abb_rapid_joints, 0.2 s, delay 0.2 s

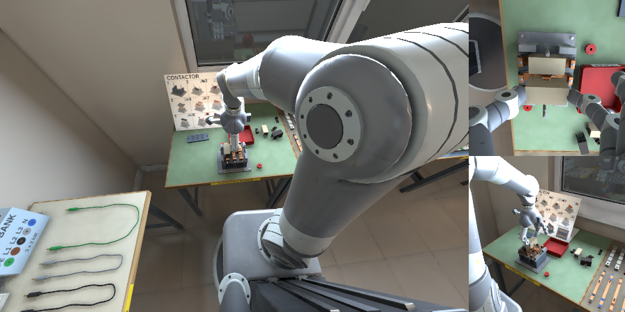R joints -55 3 -37 120 -16 67 -5, 455 130 163, 2 0 -100, 100 5 2, 54, tips 0 -40 175, 30 95 176, 0 37 178, -30 95 176. Torso joints 644. Base. Head -3 56. Camera 12 153 702, 56 -3 -83, -6 -100 0
MoveAbsJ [-54.8,3.1,-37.4,119.5,-16.2,67.0,-4.8], vmax, fine, tool0;
g_MoveTo 53.8;
Set_thumb [0.0,-39.6,175.3];
Set_index [30.3,95.0,176.3];
Set_middle [0.0,37.5,177.6];
Set_ring [-30.3,94.8,176.4];
Set_torso [644.4];
Set_base [0.0,0.0,0.0];
Set_head [-3.4,55.8];

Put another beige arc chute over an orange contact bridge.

MoveAbsJ [-54.5,3.9,-37.2,120.7,-15.1,64.5,-4.4], vmax, fine, tool0;
g_MoveTo 39.3;
Set_thumb [0.0,-21.4,171.5];
Set_index [30.3,94.8,176.4];
Set_middle [0.0,10.3,170.4];
Set_ring [-30.3,94.5,176.6];
Set_base [-0.1,0.0,0.0];
